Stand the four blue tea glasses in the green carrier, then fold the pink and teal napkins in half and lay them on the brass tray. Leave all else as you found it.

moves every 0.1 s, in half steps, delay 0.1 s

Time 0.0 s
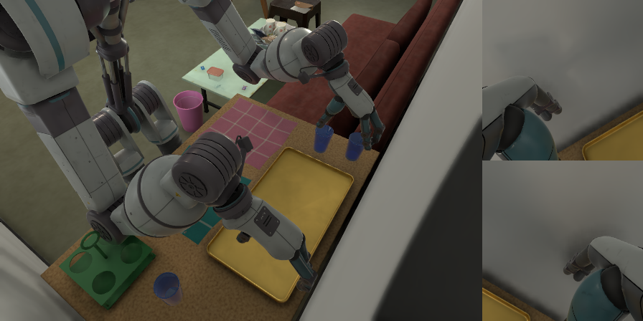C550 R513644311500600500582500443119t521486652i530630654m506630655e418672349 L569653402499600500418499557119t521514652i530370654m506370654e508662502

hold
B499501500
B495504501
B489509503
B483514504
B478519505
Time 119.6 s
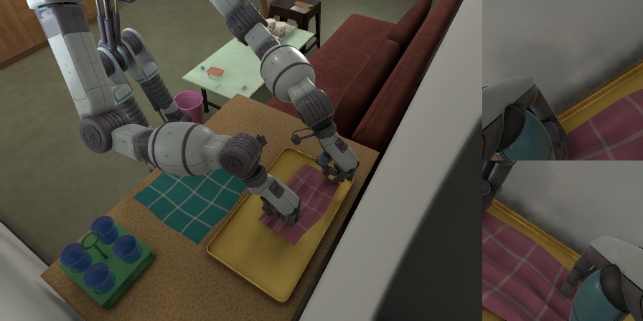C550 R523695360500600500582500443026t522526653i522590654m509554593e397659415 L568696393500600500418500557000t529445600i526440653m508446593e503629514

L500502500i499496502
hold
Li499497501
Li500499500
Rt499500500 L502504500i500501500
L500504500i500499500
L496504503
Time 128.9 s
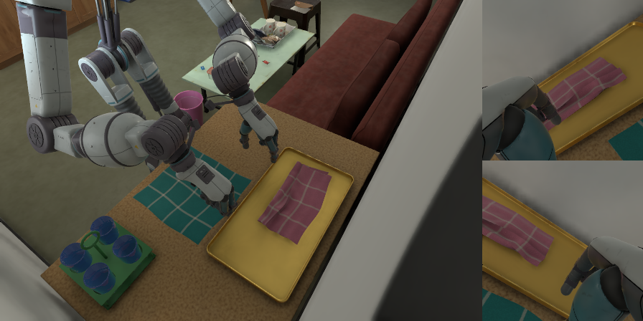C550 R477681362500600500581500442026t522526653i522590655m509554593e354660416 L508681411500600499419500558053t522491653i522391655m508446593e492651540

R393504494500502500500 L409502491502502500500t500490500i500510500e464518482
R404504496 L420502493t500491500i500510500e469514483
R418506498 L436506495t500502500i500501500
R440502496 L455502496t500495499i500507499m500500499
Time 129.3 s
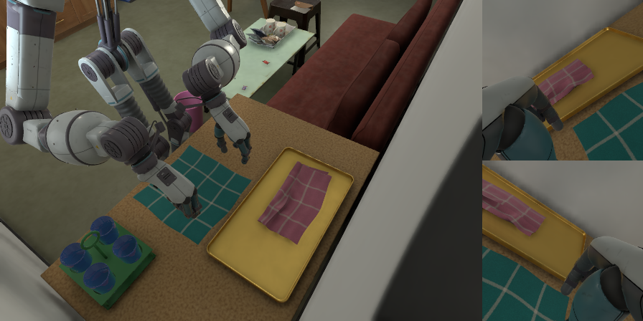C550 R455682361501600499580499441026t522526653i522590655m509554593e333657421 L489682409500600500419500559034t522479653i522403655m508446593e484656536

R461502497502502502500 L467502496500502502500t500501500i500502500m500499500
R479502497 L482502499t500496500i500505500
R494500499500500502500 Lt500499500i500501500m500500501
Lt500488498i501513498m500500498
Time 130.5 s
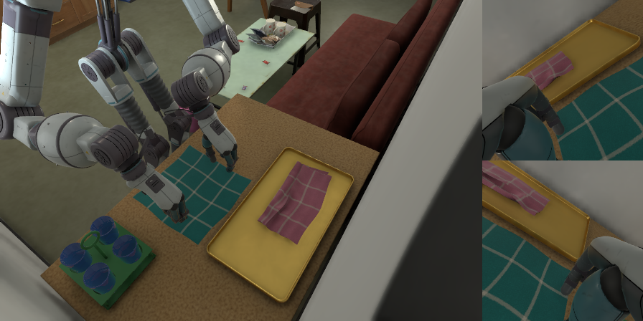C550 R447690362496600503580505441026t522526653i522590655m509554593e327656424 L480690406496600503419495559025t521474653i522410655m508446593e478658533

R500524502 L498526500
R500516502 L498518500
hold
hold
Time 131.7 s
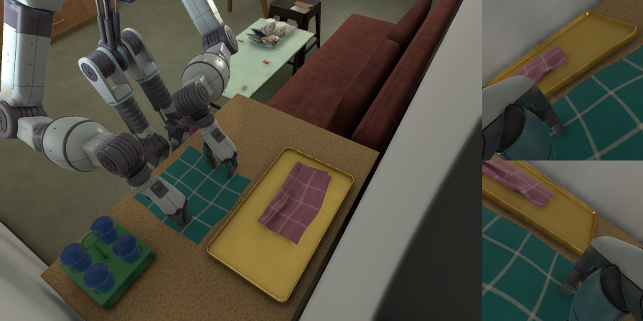C550 R448696363496600502580505441026t522526653i522590654m509554593e328657426 L480697405496600502419496559025t521474653i522410655m508446593e477659533

L500504500
hold
Li500499500
L500504500i500499500
R494504503 L494504503
R489504508 L489504508
R482504513 L482504513
R476504516 L477504518
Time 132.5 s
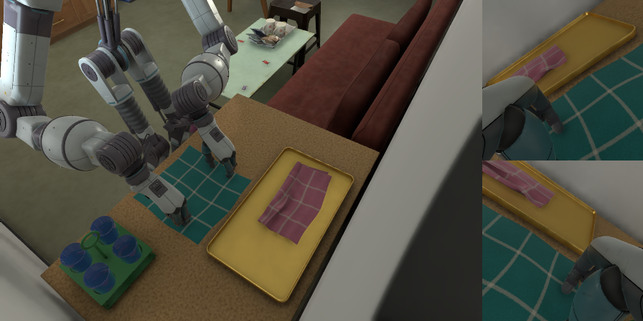C550 R447695364496600502580504441028t522526653i521594655m509554593e327657427 L478696406496600502419496559027t521474653i522406655m508446593e476659534

R473504519i501496500 L475504519i500504500
R474504517i501495500 L476504516i500505500
R486504511 L484504511
R494504503i500495500 Li501506499
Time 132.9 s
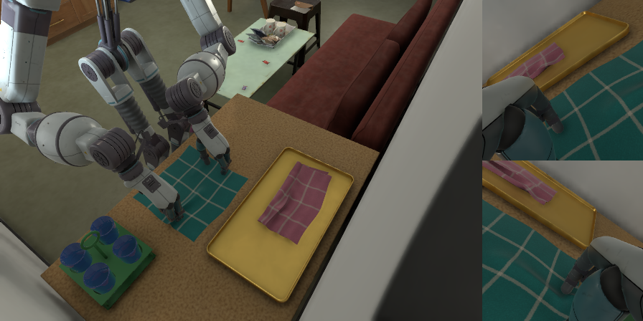C550 R442695367496600502580504441027t522526653i522593655m509554593e322656430 L474696410496600502419496559027t521474653i521407655m508446593e474661537

L498504500i501506499
Ri500495499
Ri500495499 L498504500502500502500
R496504501 L496504501
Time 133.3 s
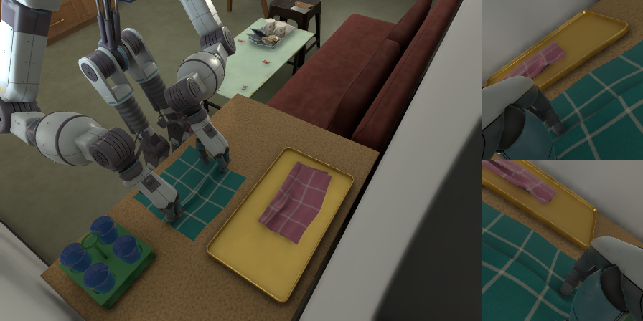C550 R442695367496600502580505441026t522526653i522591655m509554593e321656430 L474697410496600502419496559026t521474653i522409654m508446593e474661537

R494504503 L492504503i500505500
R493504505 L487504508
R489504508 L484504511
R489504508 L484504511
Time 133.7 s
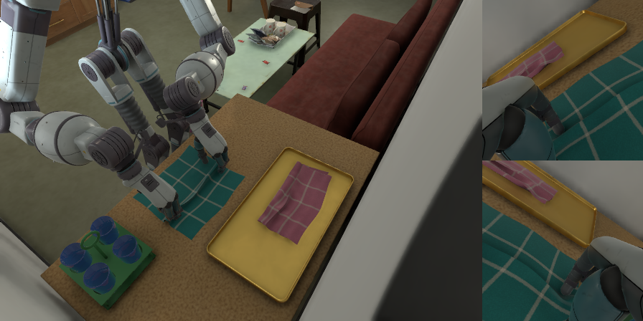C550 R441695368496600502580505441026t522526653i522590655m509554593e320655431 L472696411496600502419496559026t521474653i522410655m508446593e473662538

R493504505
hold
R498504500
hold
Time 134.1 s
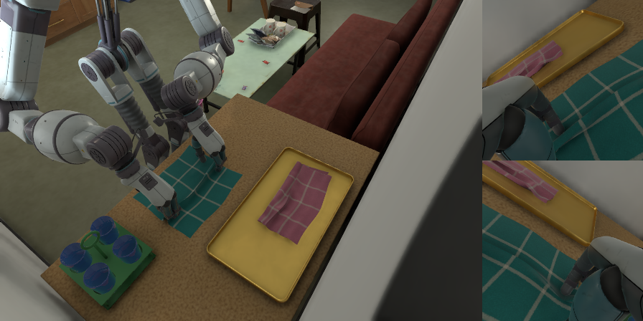C550 R440696369496600502580505441026t522526653i522590655m509554593e319655432 L471696412496600503419495559025t521474653i522411655m508446593e473662539

Rt499503500 Lt500499501i501504500
Rt500506500i501494500 Lt500495500i501506500
Rt500509500i501491500 Lt500492500i501509500
R498506500502500500500t500503500i501494500 Lt500490500i501506500
R498506500t500508498i501491498m500500498 L498506500500500500500t500496500i501507500
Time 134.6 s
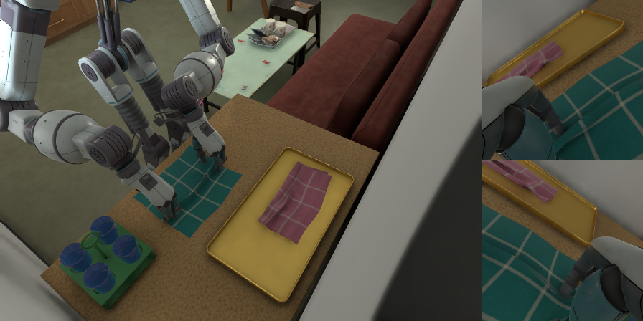C550 R440695369496600502580505441020t522531653i522588655m509554593e319655432 L471696412496600503419495559020t522470653i522413655m508446593e473662538

Rt501518495i503481495m500499496 L496504501t500497500i501507499
R498502500t502527491i504473491 Lt500501500i501504499
Rt502522493m500500496 Lt500492498i501511497m500500498
Rt501514496i502487496m500500496 L500502500t501483496i502518495m500501496
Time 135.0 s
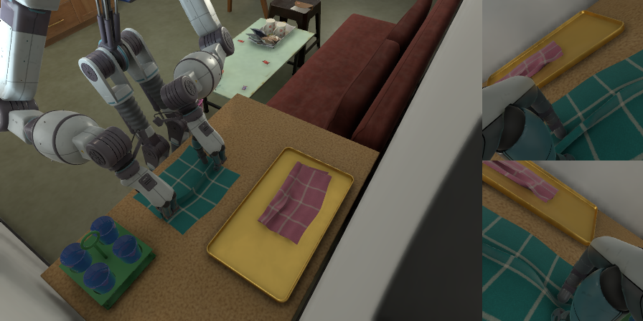C550 R439696369496600503580505441001t522543651i524574652m509554590e319655432 L470696412497600502419496559013t522465653i523417655m508446593e473663539

R500502500t501513496m500500496 Lt502475492i504525492
Rm500500496 Lt502480493i503519493m500500496
Rt501511497i502489497m500500496 Lt501489497i502510497m500500496
Rt501506499i501494499m500500496 Lt500496499i500504499m500500496
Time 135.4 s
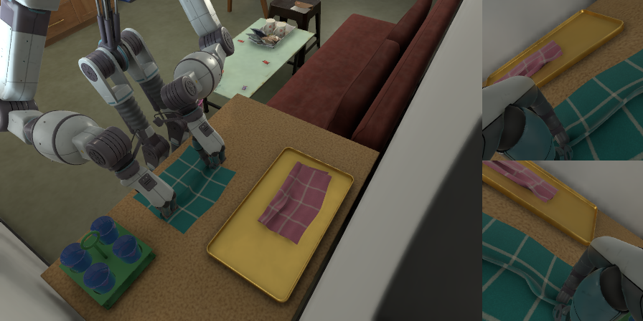C550 R439696369496600503580505441000t522550650i525569651m509554586e319655432 L470697412496600502419496559000t522452650i525433651m508447590e473663539

R500502500t500502500i500498500m500500496 Lt500502501i500498501m500500496
Rt500500501i500500501 Lt499504502i499497502m500500496
Rt500498501i500501501m500501498 Lt499505502i499496502m500500496
Rt500502500i500498500m500502499 Lt500500501i500500501m500499498
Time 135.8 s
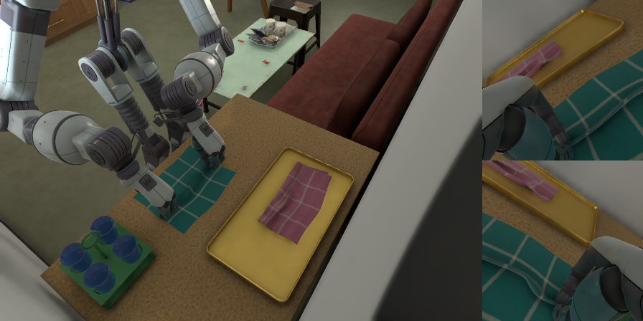C550 R439696369496600503580505441000t522549651i525569653m509554580e319655432 L470697412496600503419496559000t522453651i525431652m509446584e473663539

R500502500t501508498i501492498 Lt501492498i501507498m500499499
R500500500i501492497 L500500500t500499501i500498501m500500511
Lt500499501i500499502
Rt500509497i501492497 Lt499500501
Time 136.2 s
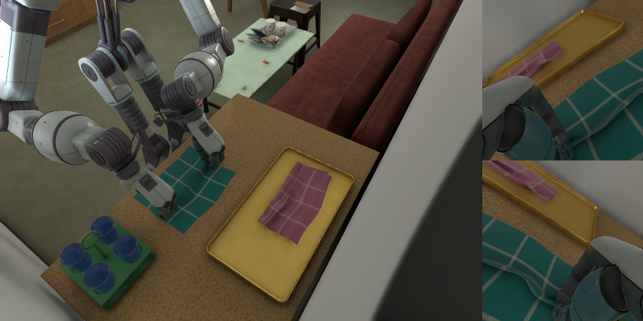C550 R439696369496600503580505441000t522549652i525568653m509556579e319655432 L470697412496600503419496559000t522452652i525432653m509446584e473663539

Rm500500499 Lt500497501i500503501
Lt500496500i500505500
Lt500496500i501506499
Lt500495500i501507499
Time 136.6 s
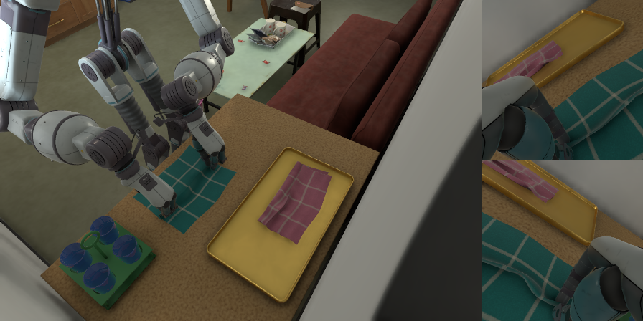C550 R439696369496600503580505441000t522549651i525569653m509556579e319655432 L471696412496600502419496559000t522451654i524431656m509446593e473662539

R500502500t501509497 Lt500494499i501507498
L500502500t500494498
R500504500 L500504500t501488496i502513496m500500497
Lt502483494i503518494m500501496
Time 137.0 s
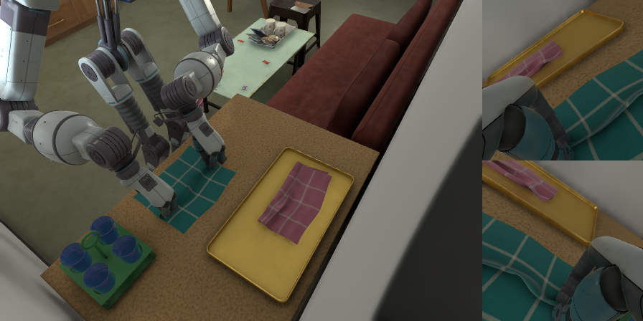C550 R439696369496600503580505441000t522550651i525569653m509556578e319655432 L470696412496600502419496559000t521452654i524432656m509446593e473662539

Lt502482494i503518494
Lm500500496
Lm500500496
Lm500500496
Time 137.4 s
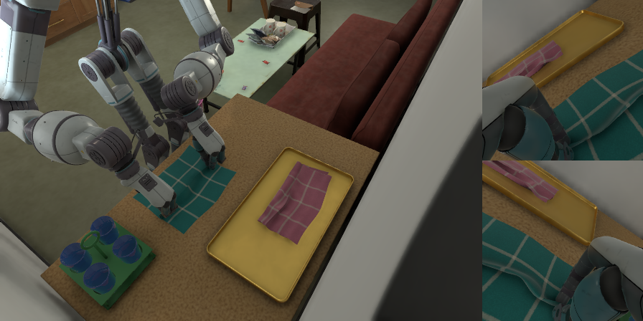C550 R439696369496600503580505441000t522550651i525569653m509556578e319655432 L470697412496600502419496559000t521452654i525433656m509446588e472663539

Lm500500496
Lm500500496
Lm500500496
Lm500500497
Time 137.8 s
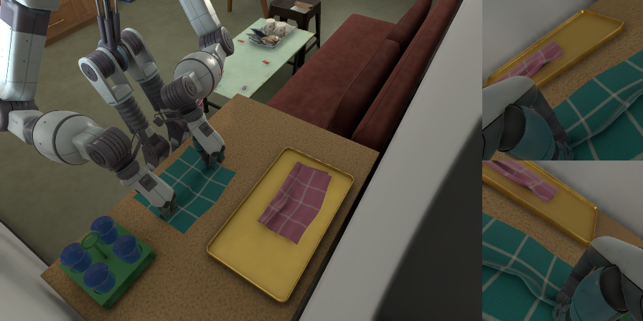C550 R439696369496600503580505441000t522550651i525569653m509556578e319655432 L470697412496600502419496559000t521452654i525433656m509446583e472663539

R500500500 L500498500m500499497
R500490502500500500500 L500488500
R500476502498500498500 L498474498500500498500m500498498
R500460502497500496500 L498460498497500496500
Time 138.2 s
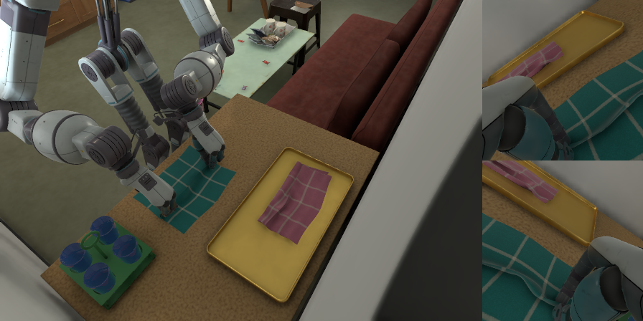C550 R440695369497600503580504441000t522550651i525569653m509556578e319655432 L471695412496600502419496559000t521452654i525433656m509445579e473663538

R500454502497500496500 L498452498497500494500
R500456502497500496500 L498454498
R500466502497500496500 L498466498500500498500e510492490
R500484500 L498482498
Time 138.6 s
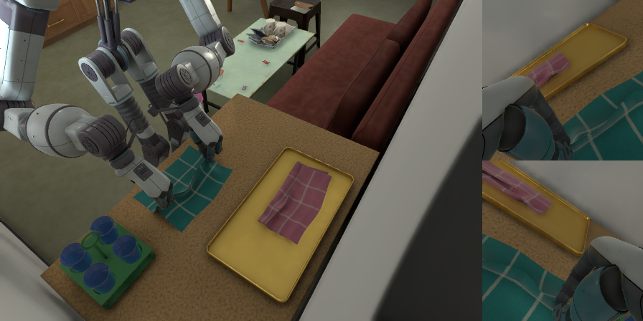C550 R440685369500600501581501441000t522550651i525569653m509556578e317654431 L470686412499600500419499559000t521452654i525433656m509444578e473662537

hold
L500500500
hold
hold
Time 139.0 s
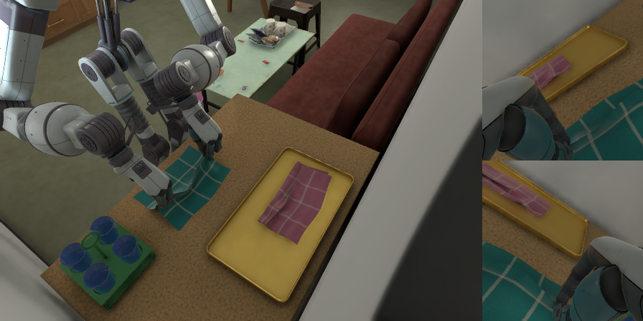C550 R440684369500600500581500441000t522550651i525569653m509556578e317654431 L470684411500600501419499559000t521452654i525433656m509444578e474661536

hold
hold
hold
Li503518494
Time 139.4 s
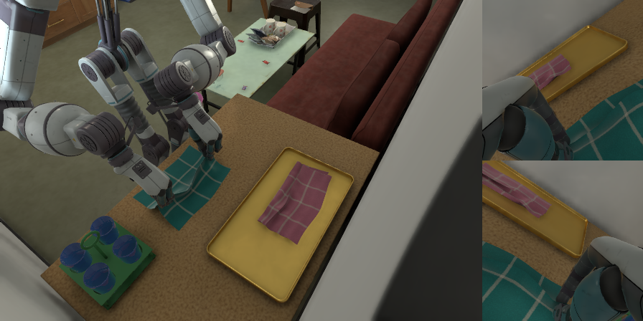C550 R440684369500600500581500441000t522550651i525569653m509556578e317654431 L470684411500600501419499559000t522452654i525432656m509444578e474661536

hold
hold
Lt501480494i503518494
hold
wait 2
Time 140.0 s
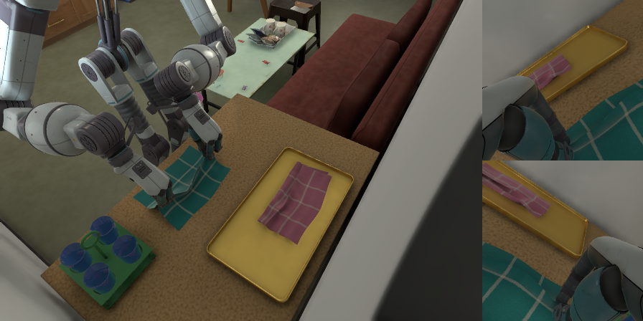C550 R440684369500600500581500441000t522550651i525569653m509556578e317654431 L470684412500600501419499559000t522452655i525433656m509444578e474661536

Li503519493
hold
hold
hold
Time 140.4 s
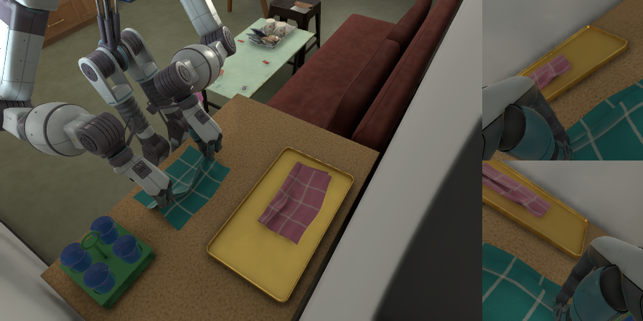C550 R440684369500600500581500441000t522550651i525569653m509556578e317654431 L470684412500600501419499559000t521450654i524431656m509444578e474661536

hold
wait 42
R494510503 L495512505
R487520508 L488524510
R482526511 L482532515498502498500
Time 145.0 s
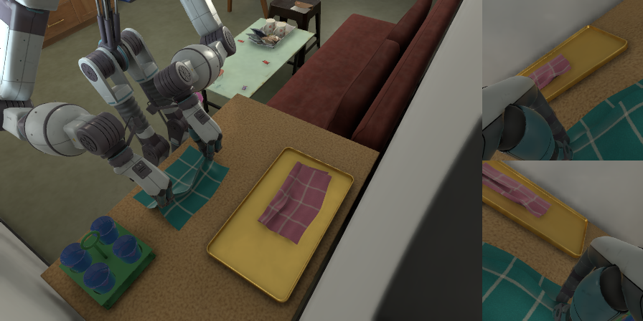C550 R439685369500600500581500441000t522550651i525569654m509556578e317654431 L470685412500600501419499559000t521451654i524432656m509444578e474661536

R482526511 L482530515
R485524509 L486530513
R489520506 L490524510
R494512503 L495512505
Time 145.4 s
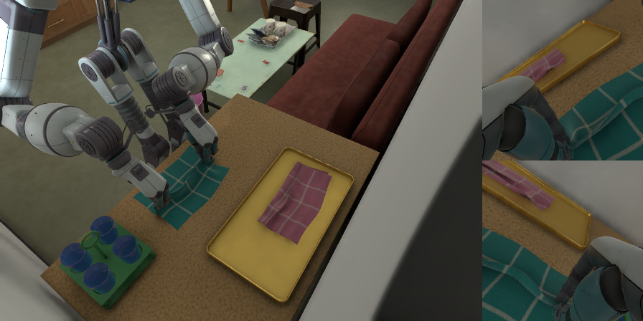C550 R436690372500600500581500441000t522550651i525569654m509556578e313653436 L466691415500600500420501560000t521451654i524432656m509444578e472664541

hold
L500500500
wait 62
Rt501508498 Lt502482494
R500498500t500502499i501496498m500500502 L500498500t501490496i502512496m500501504
R500496500t500494501i500504500m500499505 L500496500t500503498i500499498m500500507
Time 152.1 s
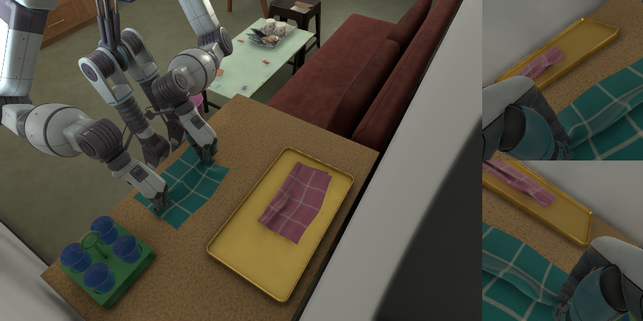C550 R435692372500600500581500441000t522550651i525569654m509556578e313653437 L466693415500600500420501560000t521451654i524432656m509444578e471664542

R502492498498500500500t499488502i499508501m500499512 L502492498t500511499i499491499m500501513
R507482495495500495500t499487502i498509502m500499508 L507482495497498494500t500512499i499488499e511494494
R516472489489498486500t500492501 L516472489492498487500
R529480481484498480500t500497500m500500503 L529480479486500480500t500504500i499496500m500500502
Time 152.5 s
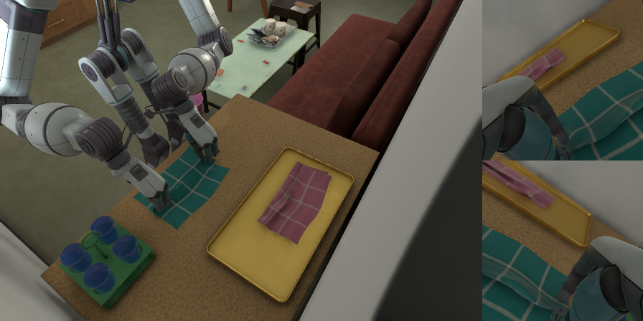C550 R436690371501600499581498441004t521541653i524576654m509554588e313653437 L466691415502600499419502559003t521459653i524426655m509446590e472664541

R540496473482500477500 L538496471484500476500m500500501
R544510472483500474500 L541510469481500475500i500501500
R540516473484500476500m499500503 L538516471482500477500t500499500e513494506
R529526481489500486500 L527524481
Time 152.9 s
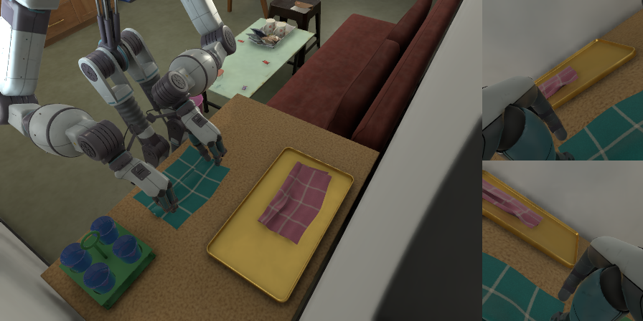C550 R444688366517598487579479443008t521538653i523579655m509554591e315657442 L474689409518598488421521558009t521463653i523421655m509446592e475662541

R516530489 L516528489495500495500
R508528497 L507528495
R504520497 L504520497
L502508500
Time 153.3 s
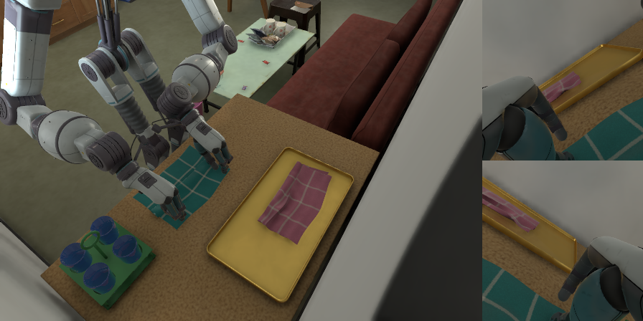C550 R449693363523596483578472444008t521538653i523579655m508554593e318659444 L478694406524596483423529556008t521462653i523422655m509446592e475662542

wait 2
R500502500 L500502500
hold
R502504500 L500504500
hold
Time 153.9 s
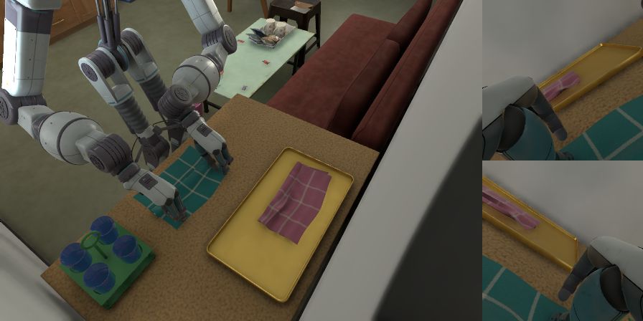C550 R449694363523596483578471444008t521538653i523579655m508554593e318659445 L479695406524596483423529556008t521462653i523422655m509446592e475662542

L502504500
Lt500502501
Rt500499501
hold
L502506498
Rt501499501
Lt500502500
Rt501499500
R507504495 L507504495t501503500
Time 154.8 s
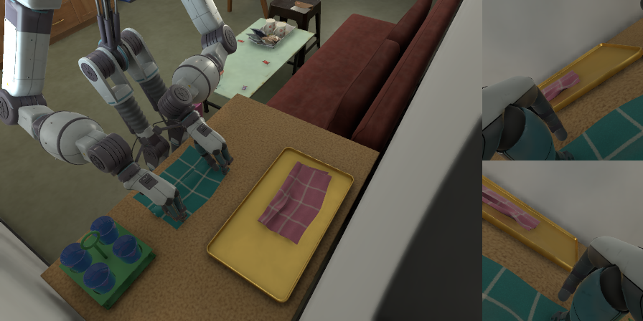C550 R449694363523596483578472444008t521538654i523579655m508554593e319659444 L479695406523596483423529556007t521461653i523422655m509446592e475662542

R514504489 L514504489
R523502482 L524502484t501502501
R529500479 L531502479
R530498477 L532500476t501498500
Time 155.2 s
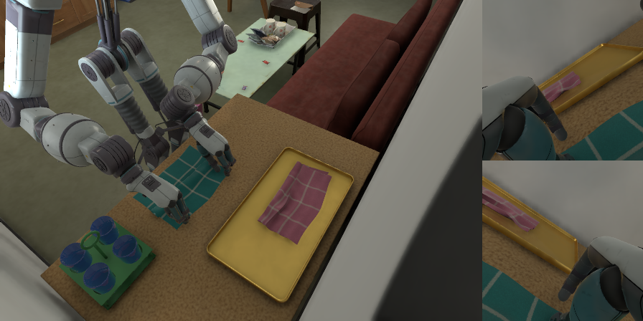C550 R452694360523596483578471444009t522537654i523579655m508554593e321660442 L481695403523596483423529557012t521466654i523422655m509446592e476662541

R530498477 L532498476
R532498476t500501500 L533496478t500496499
R532500476 L531494479
R533502478 L533498478
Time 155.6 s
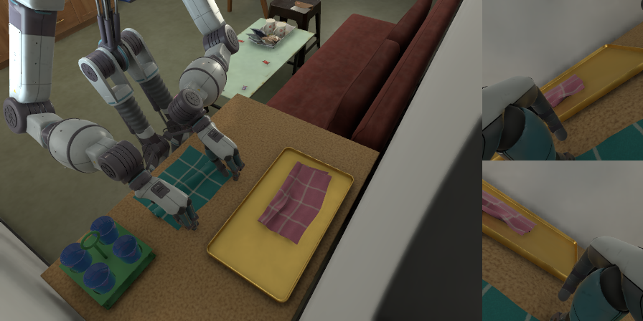C550 R459694355523596483578472444009t522537654i523579655m508554593e327661437 L488694399524596483423529556009t522463653i523422655m509446592e477660537

R533504478 L532500476
R531504479 L530504477
R525502480 L525504480
R514502487 L516502487
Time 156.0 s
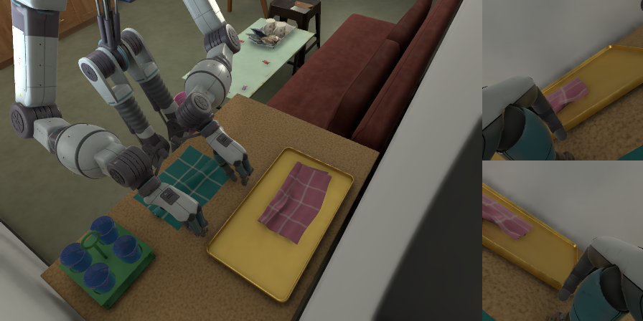C550 R465694351523596483578472444008t522538654i523579655m508554593e334662432 L495695394524596483423529556008t522462653i523422655m509446592e479658533

hold
Rt499500500
R500502502
R500500502t499499500 L500498500t500503500i500497500
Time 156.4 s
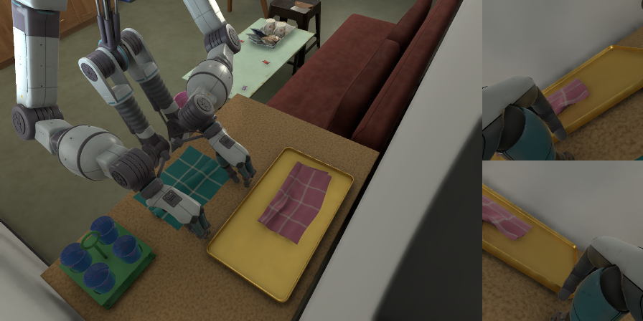C550 R466694350523596483578472444008t522538653i523579655m508554593e336662431 L496695393524596483423529556008t522462653i523422655m509446592e479657532

R496484503502502502500t499494499i499504499 L496484503503500504500t500506500i499494500
R487468508505502505500t500491499i499507499 L489468508506500509500t500509500i499491500
R471468521508502513500t501489500i499510500 L473468519511500514500t500510500i499490500e508494497
R455482532513500518500i499509500 L456482530513500518500i499493500
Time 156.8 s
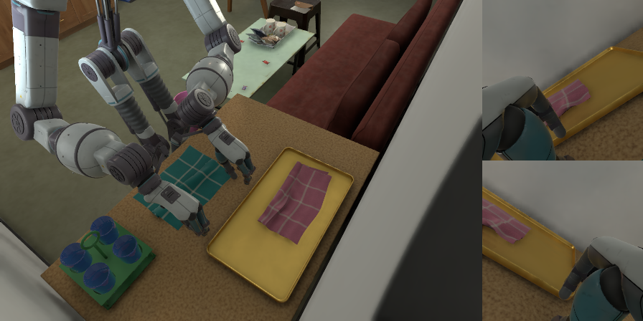C550 R465690351520597485578475443016t521532653i523583654m508554593e336662430 L495690394519597485422524557018t522469653i523415655m509445593e479657532

R448492537513500518500 L449494537515500518500
R448496537513500518500t500498500 L448500537516500520500
R446502540516500520500 L449502535516500520500e486508502
R449502537516500520500 L451502535516500520500e488508502
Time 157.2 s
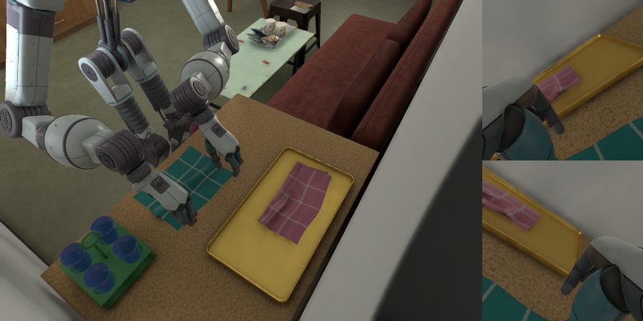C550 R453689360508600494580490441026t522526653i522590654m508554593e329659429 L483689402506600495419508559026t521474653i522410655m509445593e478658533

R453508534513500518500 L457510532513500516500e487508504
R460514529511500514500 L462516527510500512500
R473520519506500509500 L474522517507500507500
R486528511 L486528511
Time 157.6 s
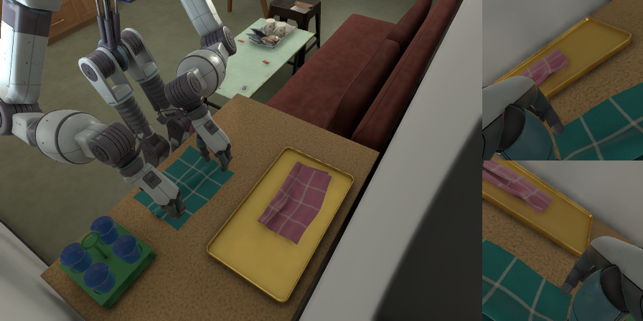C550 R443691367497600502580504440026t522526653i522590654m508554593e323656429 L474691408496600503419495559026t521474653i522410655m509445593e475660534

R493526505 L493526505
R496518503 L498518502
L498510500
R500504500
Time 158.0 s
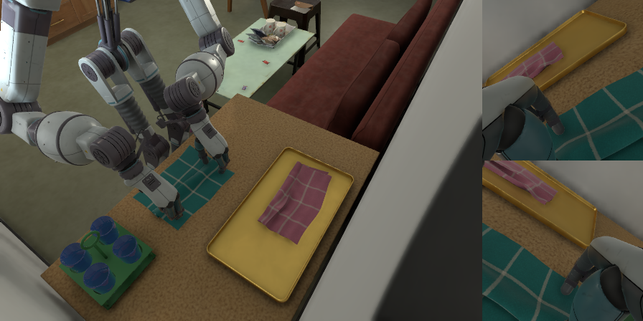C550 R442695368496600503580505440026t522526653i522590654m508554593e322656431 L473696409496600504419494559026t521474653i522410655m509445593e473661536

L500500500
hold
L500500500
R500504500 L500504500
L500506500
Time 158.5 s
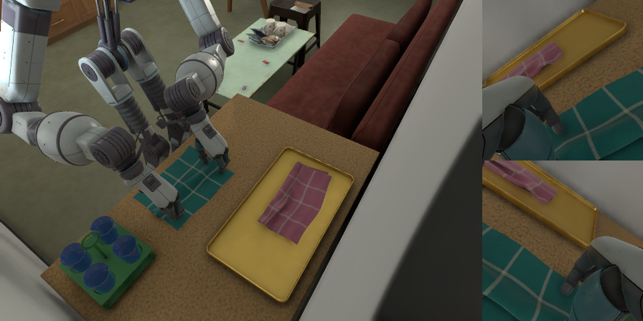C550 R442695368496600503580505440026t522526653i522590654m508554593e322656431 L473696409495600504419494559026t521474653i522410655m509445593e473662536

R498506500 L500508500
L498510500
R500508500i499500501 L498508500500500502500
R500508500
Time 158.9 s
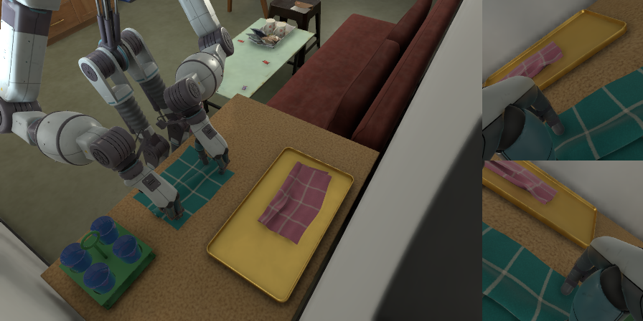C550 R442696368496600502580505440026t522526653i522591654m508554593e322656431 L473696409496600503419495559026t521474653i522410654m509445593e472662536

L500508500
hold
hold
hold
R505508495 L505508495
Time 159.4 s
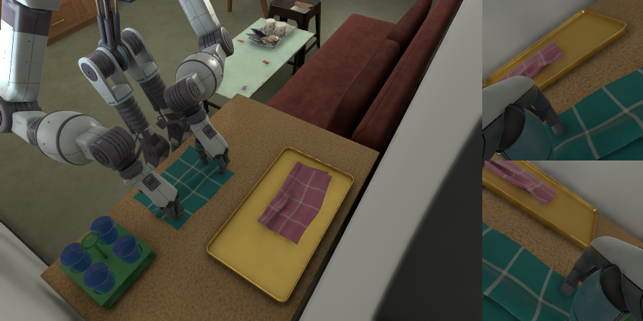C550 R442695368497600502580504440026t522526653i522590655m508554593e321656431 L473696409496600503419495559026t521474653i522410654m509445593e472662536

R510508490 L511508492
R518508487 L518508487
R524508484i499505500 L521508482
R525508481 L525508481i499494501
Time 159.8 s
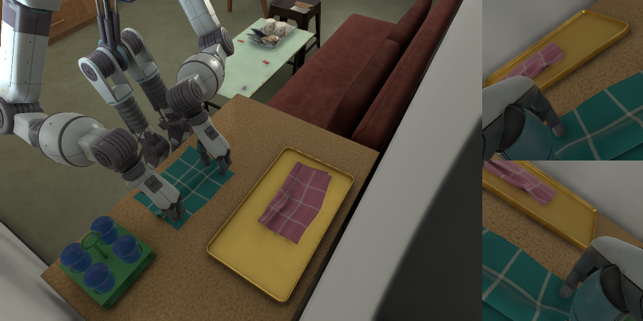C550 R444696366496600502580504440023t522526653i523584654m508554593e323657430 L475697408495600503419494559024t521474653i523415654m509445593e473661535

R523508482i499510500 L526508483i499492502
R516508487i498511501 L518508489i498490502
Ri498512501 Li498488502
R502506498i498512501 Li498486502
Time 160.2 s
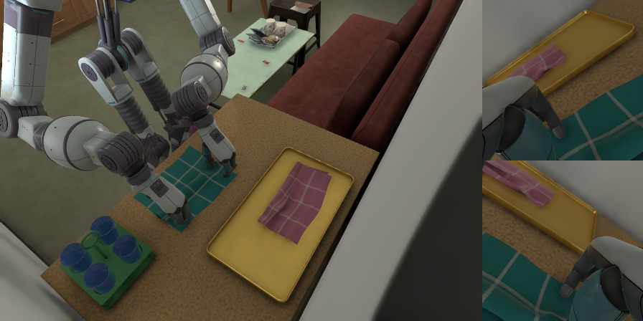C550 R448696364496600503580505440024t522526653i523585653m508554593e328657427 L478697405495600503420494559023t521474653i523417654m509445593e474660533

Ri498512501 Li498485502
Ri498511501 Li498485502
Li498485501
Rt500503500i499503501m500500499 Li498485501
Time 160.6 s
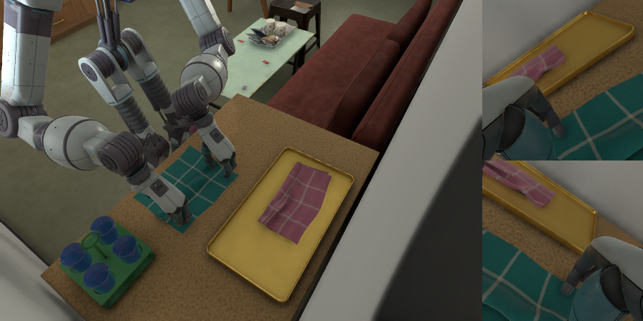C550 R448696364496600503580505440026t522526653i522590654m508554593e328657427 L478696405495600503420494559024t521474653i522413655m509445593e474660533

Rt500506499i500497500m500500497 Li498485501
Rt501510498i501493499m501499496
Rt500508499m500500496 Li498486500
Rt500503500i500496500m500500496
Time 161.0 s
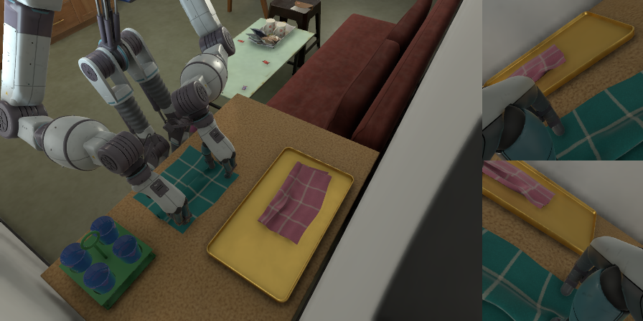C550 R448696364496600502580504440020t522531652i522589654m508554591e328657427 L478696405495600503420495559025t521474653i522411655m509445593e474660533

Rt499498501i500499501m500500496 Li498486500
Rm500500496
Rm500501497 Li498487501
Ri500499500m500501500 Lt500502501
